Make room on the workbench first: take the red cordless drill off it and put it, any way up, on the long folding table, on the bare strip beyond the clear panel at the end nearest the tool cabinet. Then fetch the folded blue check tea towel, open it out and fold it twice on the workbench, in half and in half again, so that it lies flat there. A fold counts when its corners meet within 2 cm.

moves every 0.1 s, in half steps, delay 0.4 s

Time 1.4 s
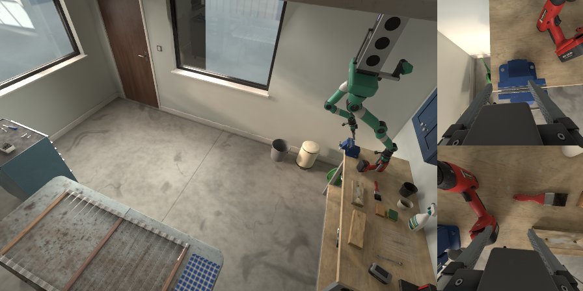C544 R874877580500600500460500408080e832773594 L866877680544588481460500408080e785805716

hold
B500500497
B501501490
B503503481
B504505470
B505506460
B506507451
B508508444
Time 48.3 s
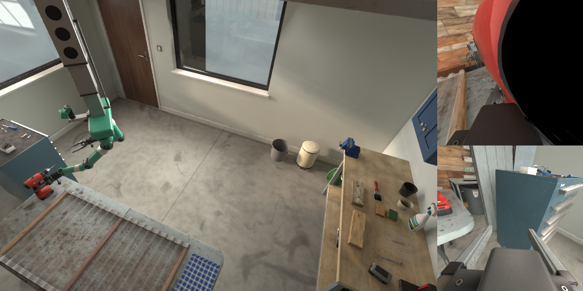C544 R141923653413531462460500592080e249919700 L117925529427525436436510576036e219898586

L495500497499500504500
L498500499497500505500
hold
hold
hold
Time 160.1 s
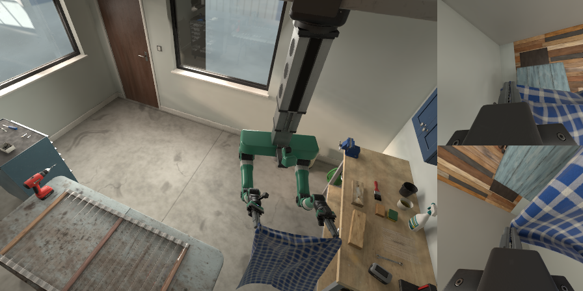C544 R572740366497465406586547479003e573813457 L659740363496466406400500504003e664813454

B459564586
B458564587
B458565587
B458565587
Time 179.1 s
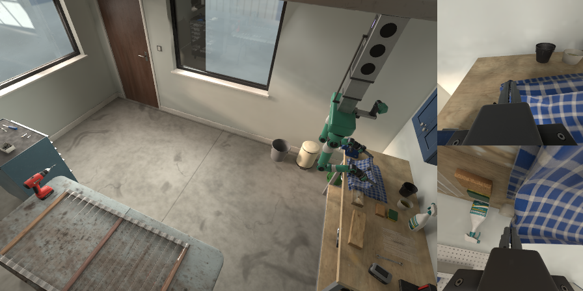C544 R853884535585542468529515595003e748875578 L886884620585541467464500407003e784875672

R513514495504498501500 L505514497501498504500
R528530489511494503500 L513528495502496508500
R545546482518492506500 L520546491505496511500
R554554478521490509500 L526554489506494515500
R560560476521490511500 L528562489506494517500
R562560478520490513500 L532562488507494519500
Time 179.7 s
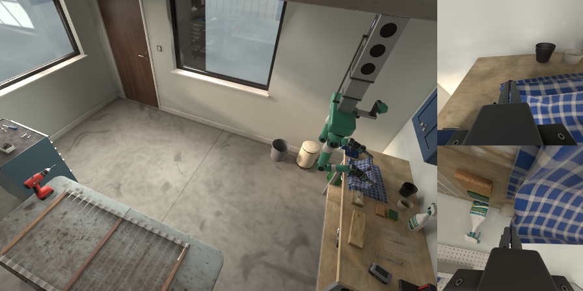C544 R853884535585543468528515595003e748875578 L885884620585541468464500407003e784875672

R559558481516494514500 L536564489507496519500
R556554485513496517500 L539562490507498519500
R553552488509498520500 L543560491507500519500
R553550488506498521500 L543556491505500519500
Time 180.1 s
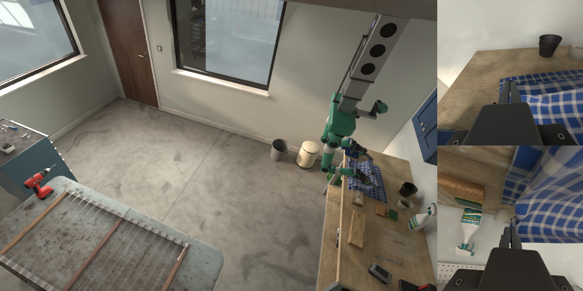C544 R863894532584550478522505597003e760873572 L890894618582549472468500405003e790874667

R547546490503500518500 L541552491505500517500
R539540492502500516500 L535546493504500515500
R531536492503500512500 L530542494505500513500
R527532493503500510500 L526536495505500513500
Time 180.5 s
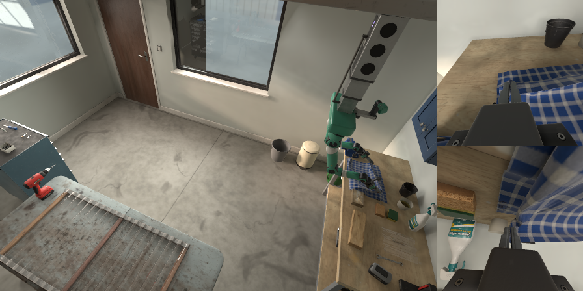C544 R871902529580558484520500598003e768870567 L895903616578558475469500405003e796873664

R519522495502500508500 L517524495
hold
hold
hold
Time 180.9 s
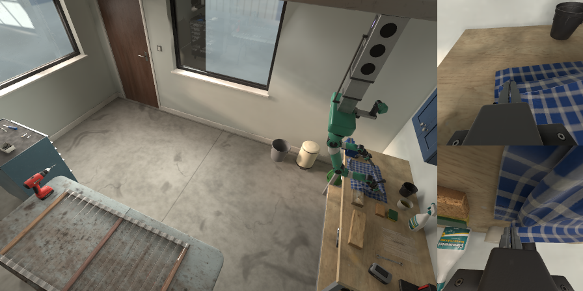C544 R879910527574566485520500598003e780865563 L902911615572566476469500405003e806870659

hold
hold
hold
R514504496 L505502503
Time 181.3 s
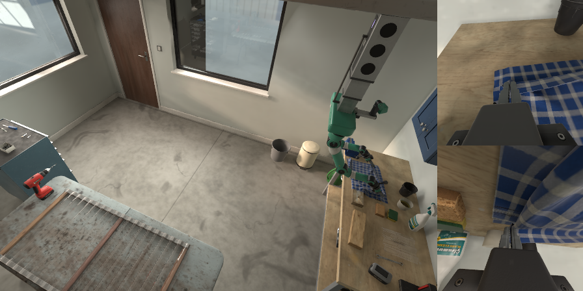C544 R881912527572568486520500598003e782863562 L904914614570568477469500405003e808869658

R526508495 L511504503
R538510494 L516504504
R540510494 L519502503
R537510492 L516504504
R533510493 L515504502
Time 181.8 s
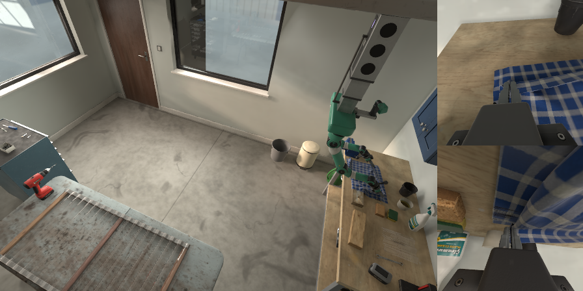C544 R882912527572568486520500598003e783862561 L904914615569568477469500405003e808869658

R531512494 L513504503
R530512494 L513504501
hold
hold
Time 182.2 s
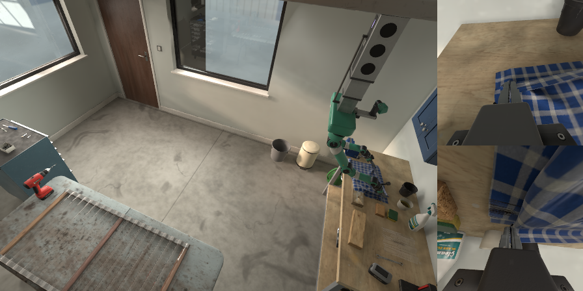C544 R888914526572568486520500598003e789858559 L907914615570568477469500405003e810869658

hold
hold
hold
hold
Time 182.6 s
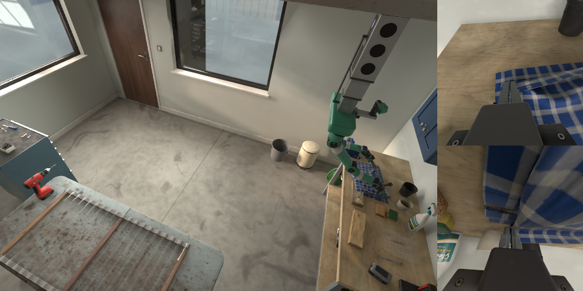C544 R892915525572568486519500598003e795852557 L909915615570568477469500405003e812868657

R501502498 L508502500
R501506498498502499511 L516502500500500500511
R501506496 L517502502
R498504494498500501523 L512500505500498500523
R497504490500500500500 L506500509
R495502487500500500513 L505500511500500500517
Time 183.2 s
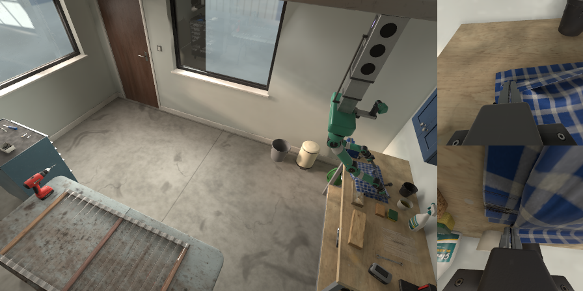C544 R892916525572568486519500598003e796851557 L909915615569568477469500405003e813867657

R496502485 L506500515
R494502483 L506500517
R494500485 L504498515
R496498486 L503498512
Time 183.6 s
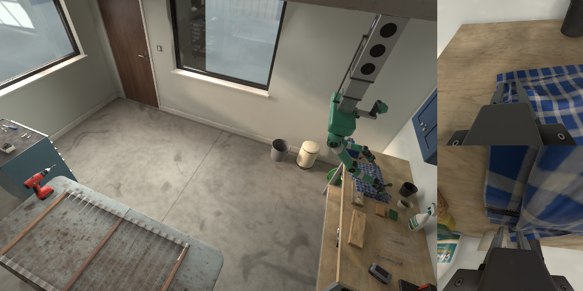C544 R892917524572568485520501598026e796850556 L911915616570568477469500405026e814867657

R498496492 L502496508
R499494498 L501494504
R498484501 L500486500
R495474503 L496476501
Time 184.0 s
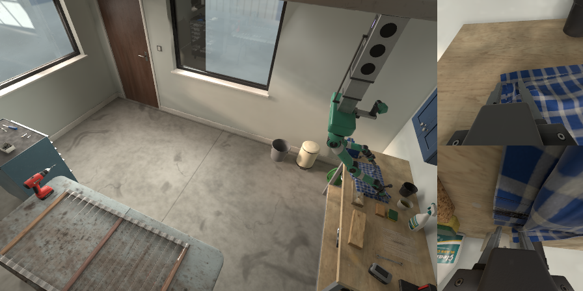C544 R891917522572568485520501598036e796850555 L912915618569568477469500405036e814867658

R486458510 L488462501498500494500
R474444521 L480448503497500488500
R456434536498500492500 L474442503496500485500
R440432549498500486500 L469440502494500483500
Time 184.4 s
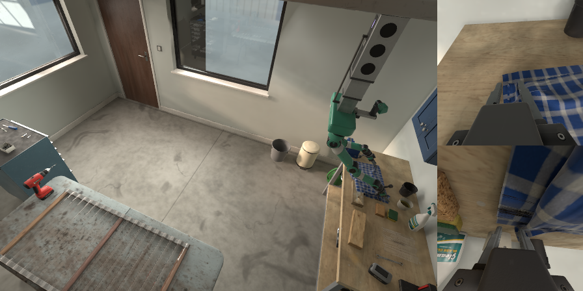C544 R891916521572568485520500598036e796850555 L912914619569568477469500405036e814867658

R439438551497500480500 L473450501494500485500
R446450547497500480500 L477462500495500487500
R467468531 L487478499
R484484517
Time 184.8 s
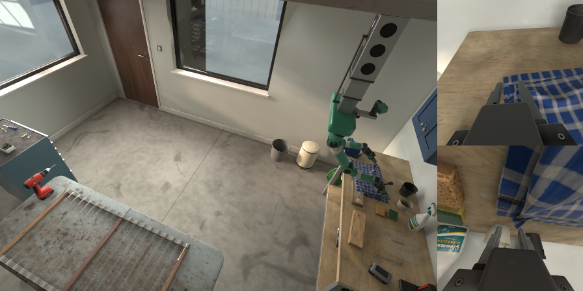C544 R886906524573566485520501598036e784861561 L909906619573564476469500405036e808870660

hold
hold
hold
hold
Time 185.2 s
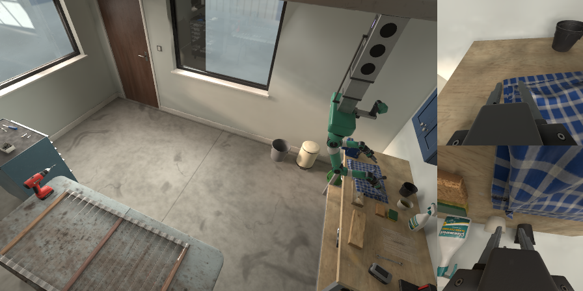C544 R878899531579559483520500598036e774868567 L905900619577558474469500405036e803871662

B509499500
B525498500
B540498500
B546497500
B542497500
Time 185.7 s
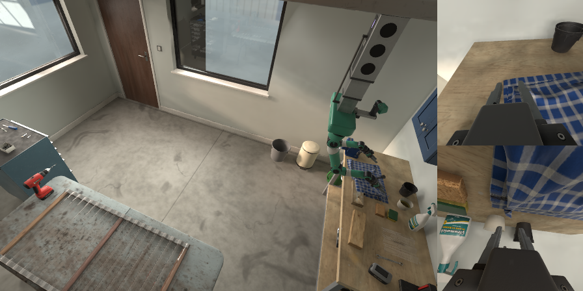C544 R878898532579559484520500598036e774868566 L905900619577558474469500405036e804871661

B528498500
hold
hold
hold
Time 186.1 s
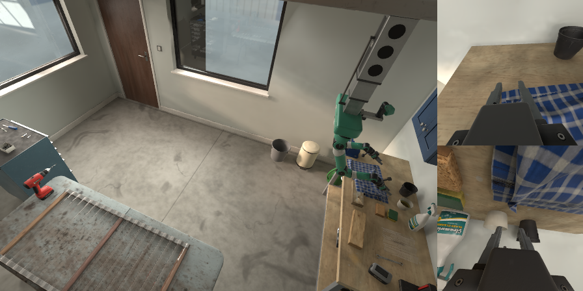C544 R891898526579558484520500598036e786868561 L918899613578557474469500405036e816871656

hold
hold
hold
R497506505500498500494 L482510509501500502476
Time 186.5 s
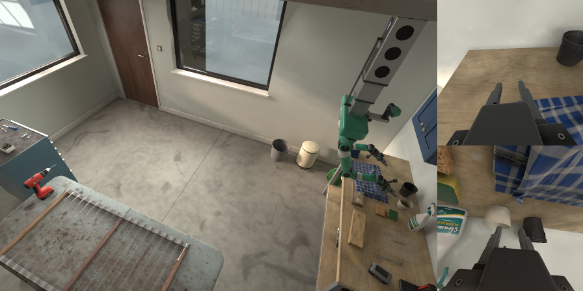C544 R897898523579559484520500598036e793868557 L924900610577558474469500405036e822871653

R494512510501494502500 L463520518
R488522518501490502500 L436536531501500504500
R483526521501486504500 L419546539501500504500
R483528523501484504500 L411552546502500506500
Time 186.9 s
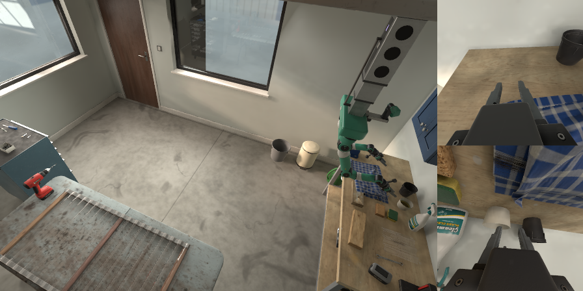C544 R896898523579559484520500598036e792868558 L924900610577558474469500405036e822871653

R483528523501484504500 L411550546
R485526521501488504500 L423544538503500503500
R488520518501490502500 L438534531503500503500
R492512510 L461522518
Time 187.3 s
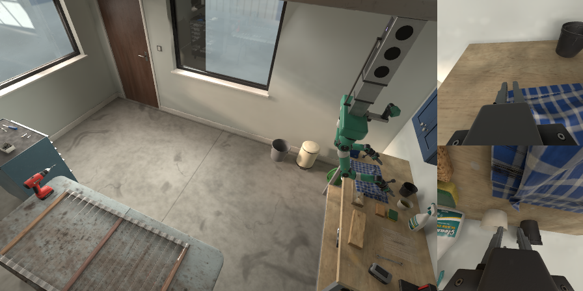C544 R895901525579559487516500599030e791869558 L916904614577559474469500405012e814873657

R497506505
hold
hold
hold
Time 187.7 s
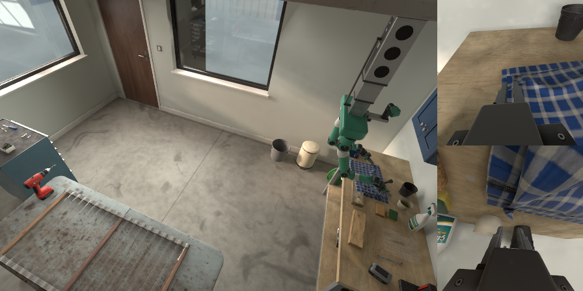C544 R892906529579561494507500600030e789870558 L902912621575561475469500405012e800875664

R504512499501498504500
R508522500500498508500
R512530499501496510500
R514532498501496510500
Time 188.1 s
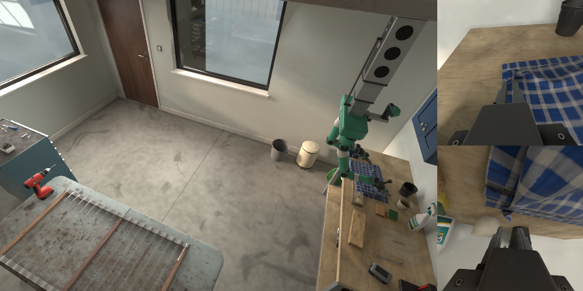C544 R892906529579561495507500600030e788870558 L900913622575562475469500405012e799875664

R514532498501496510500
R512530499501496510500
R508522500
hold
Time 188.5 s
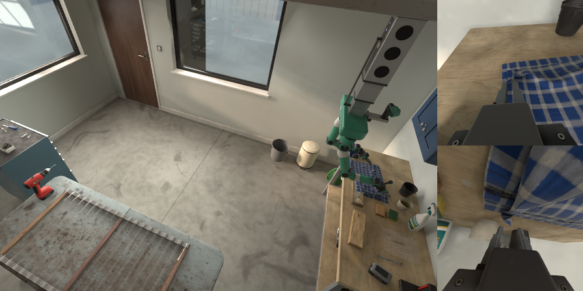C544 R894910529576565496505500600030e792868557 L900913622575562475469500405012e799875664

hold
R500500500501500502488
hold
hold
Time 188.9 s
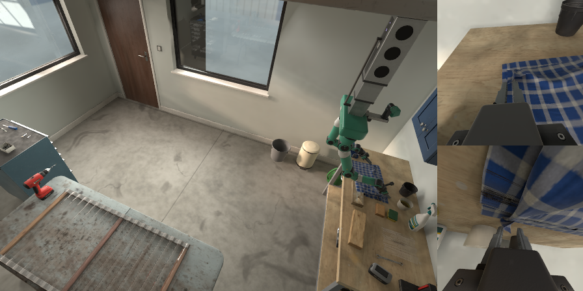C544 R895914529573568498503500600030e795867556 L900913622575562475469500405012e799875664

hold
hold
R500500500500500500482
hold
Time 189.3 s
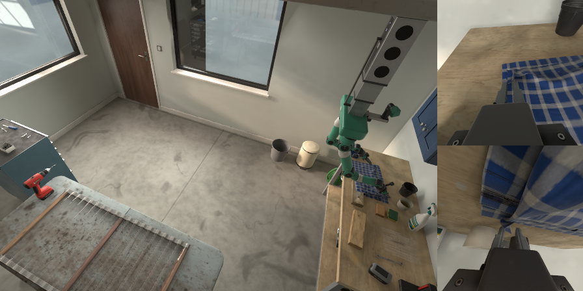C544 R895914529573569498503500600018e795866555 L900913622575562475469500405012e799875664

hold
hold
hold
hold
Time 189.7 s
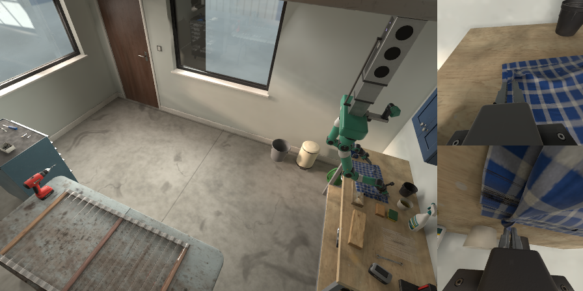C544 R895914529573569498503500600002e795866555 L900913622575562475469500405012e799875664

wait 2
R503498495500502500500
R508496490500506500500
R511494479500514500500
R512496466500522500500
R509502454496528501500
R505508447488532501500
R501512446479526506500
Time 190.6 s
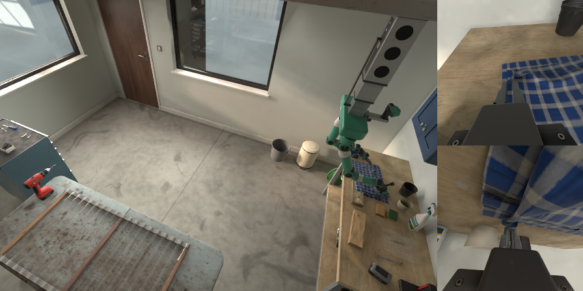C544 R896914528573569497505500600002e796866555 L900913622575562475469500405012e799875664

R495516450469516508500
R492516454468506510500
R490516463470500512500
R492512475478498510500
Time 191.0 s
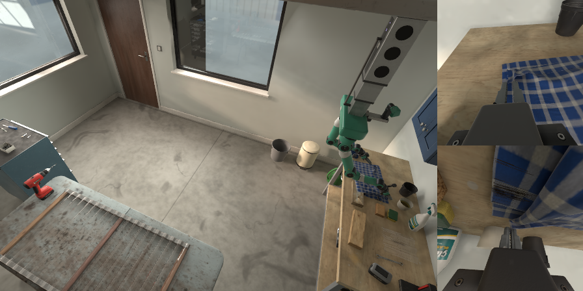C544 R897914521571569484520503598002e798865555 L900913622575562475469500405012e799875664

hold
hold
hold
hold
